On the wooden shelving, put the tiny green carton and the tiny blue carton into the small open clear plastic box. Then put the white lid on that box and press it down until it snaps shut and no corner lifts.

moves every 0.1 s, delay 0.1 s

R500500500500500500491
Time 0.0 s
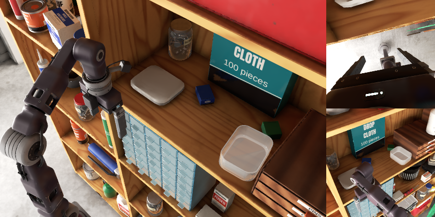C550 R460681391500600500573500432110e425641347

R506496498502500498500
R516488496506499495473
R530478492511498491500
R541470489515498488477
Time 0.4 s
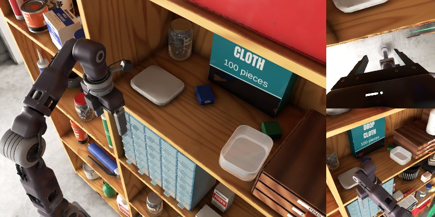C550 R463678391504600505574500433083e424641346

R549467486517498486500
R556467485518497484489
R559474484517497485500
R563482483516498486492
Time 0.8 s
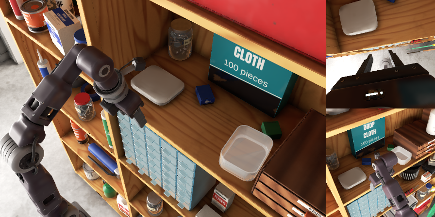C550 R482666385521594528577502436055e424641343

R565490483514499487500
R566495482513499488492
R566498482512499489500
R565499482512499489491
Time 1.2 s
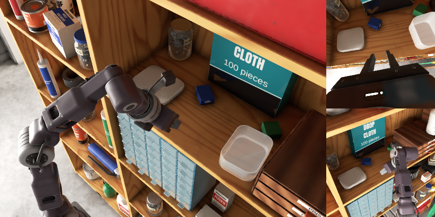C550 R507662379533583545579502438039e431641347

R566499482512499489500
R566498482513499489493
R564498482512498489500
R562498483512499489497
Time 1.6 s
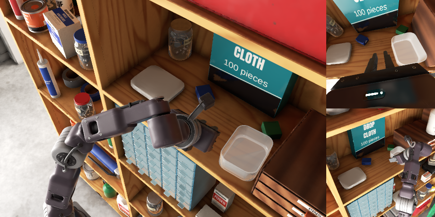C550 R532662372542569558580501440023e449645348

R551499486510499491500
R539499489508499494500
R524499494505500496500
R512500497503500498500
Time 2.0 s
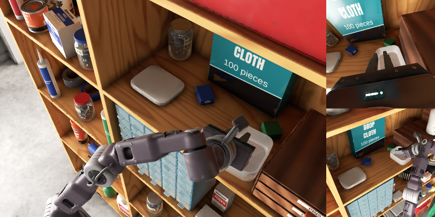C550 R549661367547558566582500442020e467653341

hold
hold
hold
R500510501
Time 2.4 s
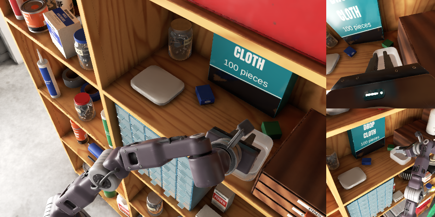C550 R551661367548556568582500442020e470655339

R499520501500501500500
R496524503
R493521505
R489514507
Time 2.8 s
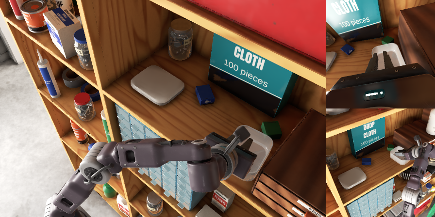C550 R550668367549556567581500441020e465652342

R487506509
R485501510
R485500511
R485500510
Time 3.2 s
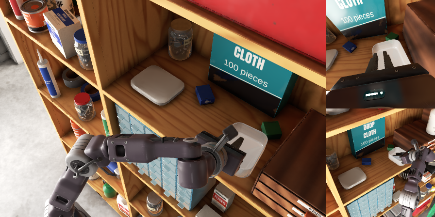C550 R545671371549556567581500441020e457648345

R487501510
R492500506
hold
R499501501
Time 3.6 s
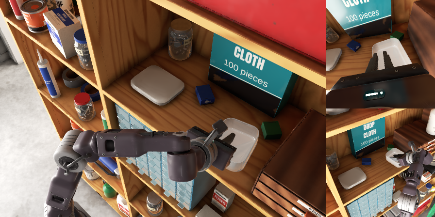C550 R541671374549556567581500441020e451646346

hold
hold
hold
R502488499
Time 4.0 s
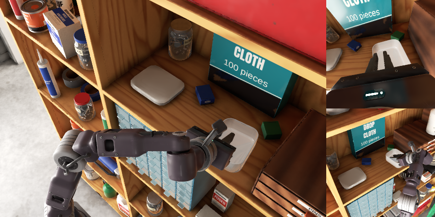C550 R541671374548556567581500441020e451646346

R505477499500502500500
R515474500500509499500
R525482504500517499507
R534490508501524499500
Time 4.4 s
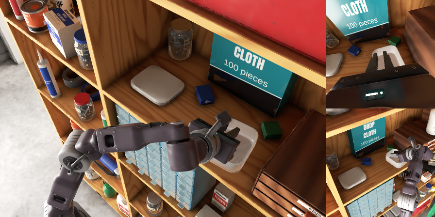C550 R545663374553556563577500436020e453646347

R538496508501529499522
R540500509501531498500
R541501509500532498537e507511541
R541501509500532498500
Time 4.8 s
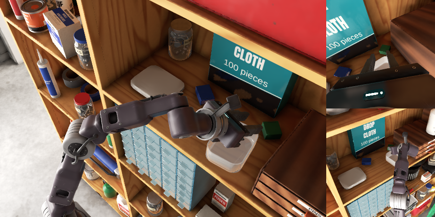C550 R559662377573556540548500412049e453647355

R539500509500531498510
R533500508500527498500
R526501507500521498500
R516501504500513498500
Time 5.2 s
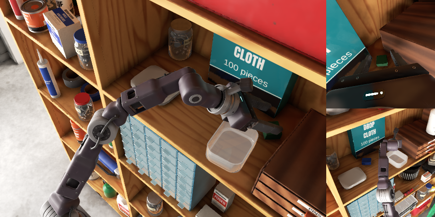C550 R572663380583555509512500401067e463657371

R508501502
hold
R501500500
R500500500500500500500
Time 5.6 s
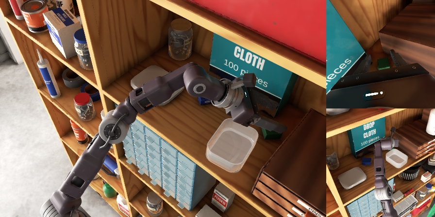C550 R576663381584554503504500400067e468662375

hold
R500500500
hold
R500506500500500502496
R501518500500500506500
R501526500500500509493
R501529500500500509500
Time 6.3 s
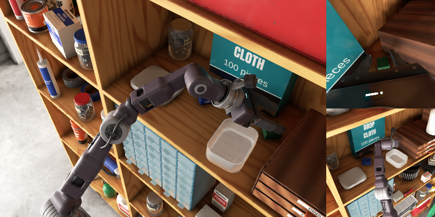C550 R576666381583556503504500400063e470663375

R500522500500500507500
R500512501500500504500
hold
hold
